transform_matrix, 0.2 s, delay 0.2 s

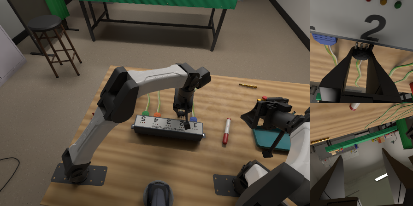R 283 -343 925, 83 32 -46, -29 95 15, 75. L 346 -86 832, 29 -3 -96, 9 100 -1, 31. Camera -85 5 1439, 62 4 -78, 7 -100 0
right matrix: -0.480 -0.287 0.829 0.283 -0.006 0.946 0.324 -0.343 -0.877 0.151 -0.456 0.925; gripper: 0.075
left matrix: -0.954 0.087 0.286 0.346 0.081 0.996 -0.032 -0.086 -0.287 -0.007 -0.958 0.832; gripper: 0.031

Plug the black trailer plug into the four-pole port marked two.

left matrix: -0.957 0.084 0.278 0.344 0.079 0.996 -0.030 -0.088 -0.280 -0.007 -0.960 0.832; gripper: 0.021
